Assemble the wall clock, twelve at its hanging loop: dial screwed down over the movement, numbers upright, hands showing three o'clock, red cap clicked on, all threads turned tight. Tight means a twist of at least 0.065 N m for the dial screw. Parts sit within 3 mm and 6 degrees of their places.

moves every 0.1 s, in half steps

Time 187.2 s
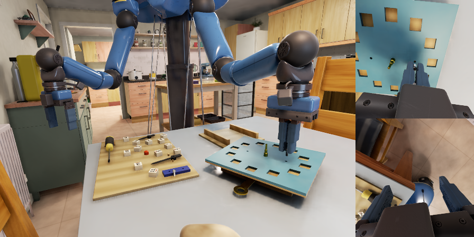C514 R400544414500600500410500543094e424505488 L569550357500600500571500429007e551501435

L500500500500396500500
L500500500500396500500
L500498500500404500500
L500498500500440500500
L500500502500478500500
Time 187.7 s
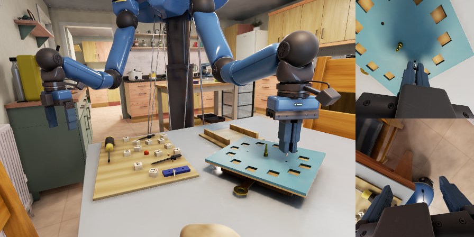C514 R400544414500600500410500543094e424505488 L569550357500600500600500497007e551501435

hold
hold
L500508500
L500518500
L500520500
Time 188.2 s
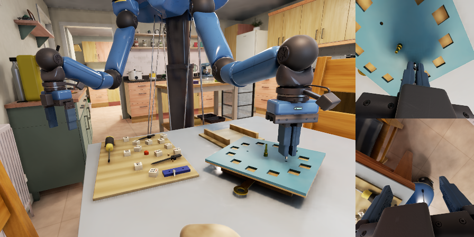C514 R400544414500600500410500543094e424505488 L569552358500600500600500498007e551501435

L500516500
L500516500
L500516500
hold
hold
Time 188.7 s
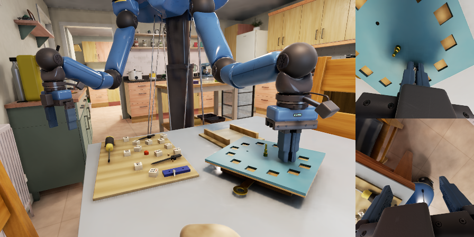C514 R400544415500600500410500543094e424505488 L569556357500600500600500498007e551501435

L500502500500546500500
L500502500500592500500
L500502500500610500500
L500502502500612500500
L500502502500610500500
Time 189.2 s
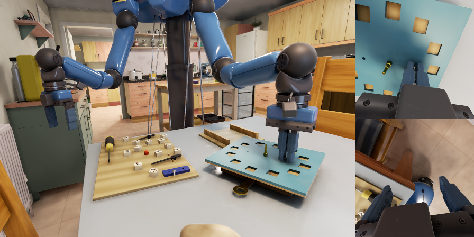C514 R400544415500600500410500543094e424505488 L569556357500600500571500430007e551501435

L500502502500610500500
L500502502500612500500
L500502502500612500500
L500502502500610500500
L500502502500608500500
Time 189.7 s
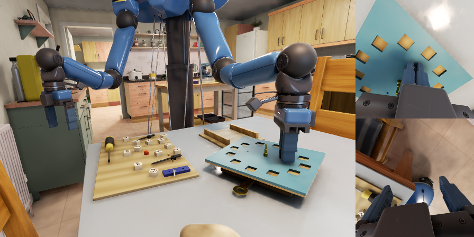C514 R400544414500600500410500543094e424505488 L569556358500600500466500406007e551501435

L500502502500610500500
L500502502500610500500
L500502502502610500500
L500502500502610498500
L500502500500610498500
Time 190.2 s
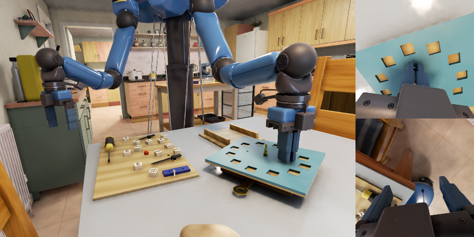C514 R400544414500600500410500543094e424505488 L569556358500600500402500481007e551501435

L500502500500610500500
L500502500500610500500
L500502500500610500500
L500502500500610500500
L500502500500608500500
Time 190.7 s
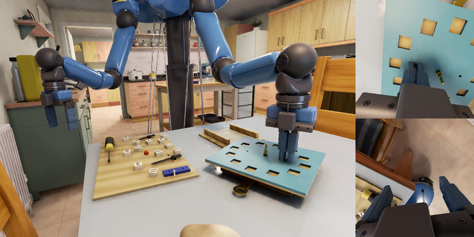C514 R400544415500600500410500543094e424505488 L569556358500600500434500575007e551501435

L500502500500608500500
L500502500500610500500
L500502500500610500500
L500502500500610500500
L500502500500610500500
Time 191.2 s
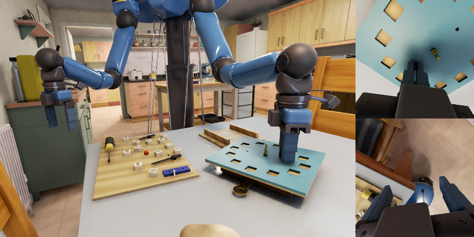C514 R400544415500600500410500543094e424505488 L569556357500600500531500595007e551501435

L500502500500610500500
L500502500500610500500
L500502500500602500500
L500502500500564500500
hold
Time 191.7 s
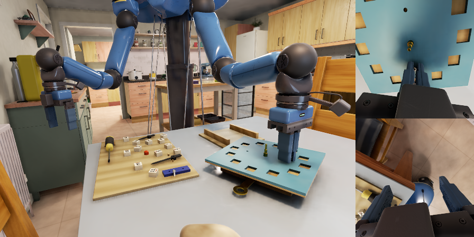C514 R400544415500600500410500543094e424505488 L569556357500600500590500544007e551501435

L500502500500504500500
hold
hold
L500502500500498500510
L500502500500498500507
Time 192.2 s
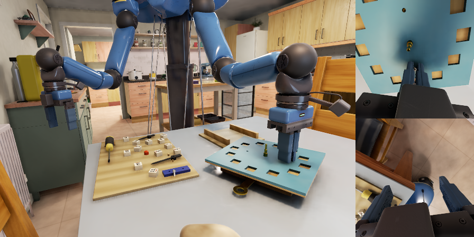C514 R400544415500600500410500543094e424505488 L569556357500600500590500543007e551501435

hold
hold
hold
hold
L500498500500492500500
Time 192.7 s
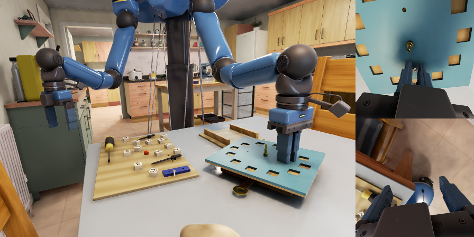C514 R400544414500600500410500543094e424505488 L569557357500600500590500544014e551501435

L500498500500454500500
L500498500500412500500
L500498500500394500500
L500500500500390500500
L500500500500390500500
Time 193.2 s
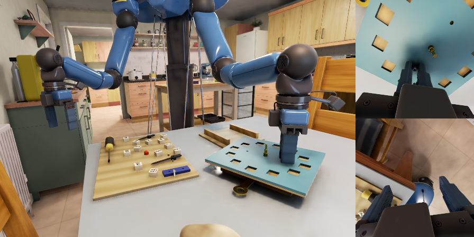C514 R400544414500600500410500543094e424505488 L569557357500600500535500594014e551501435

L500500502500390500500
L500498502500390500500
L500498500500390500500
L500500500500392500500
L500500500500392500500
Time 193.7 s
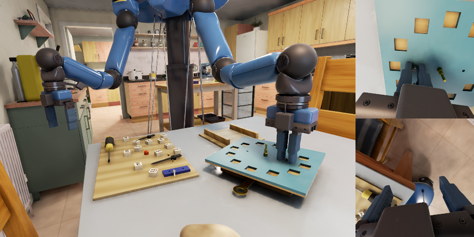C514 R400544414500600500410500543094e424505488 L569557357500600500430500572014e551501435

L500500500500390500500
L500500500500390500500
L500500502500390500500
L500498502500390500500
L500498500500390500500
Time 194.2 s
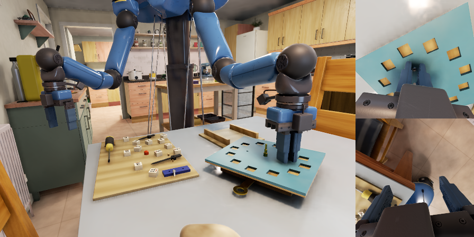C514 R400544414500600500410500543094e424505488 L569557358500600500403500476014e551501435

L498500500500390500500
L498500500500390500500
L500500500500390500500
L500498500500390500500
L500498502500390500500
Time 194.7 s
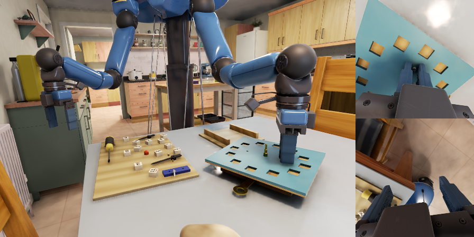C514 R400544414500600500410500543094e424505488 L569557357500600500462500408014e550501435

L500498500498390500500
L500500500498390500500
L500500502500390500500
L500500502500390502500
L500500500500390500500
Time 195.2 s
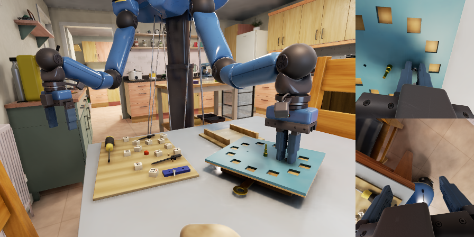C514 R400544414500600500410500543094e424505488 L569557358500600500568500427014e551501435

L502500500500390500500
L500498500500392500500
L500498500500398500500
L500498500500436500500
L500500500500478500500
